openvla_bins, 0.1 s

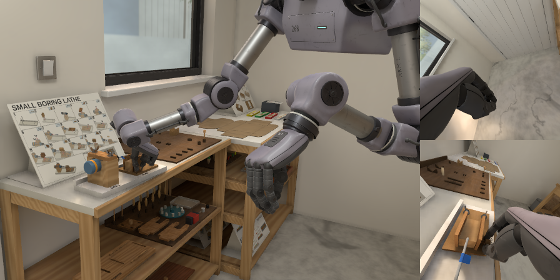R -251 98 1366, -25 88 40, 71 -11 70, 1, tips 15 34 124, 21 56 126, 5 45 62, -12 43 56, -28 40 51. L 104 116 692, 4 99 11, 96 -7 28, 0, tips 14 -41 123, 21 -51 125, 5 -50 125, -11 -51 122, -29 -52 109. Base. Camera 493, 4 -97 -25

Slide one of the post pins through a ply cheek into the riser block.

126 128 129 128 128 128 0 128 128 128 128 128 128 128 128 128 128 128 128 128 128 128 128 128 128 128 128 128 1 128 128 128 128 128 128 128 128 128 128 128 128 128 128 128 128 128 128
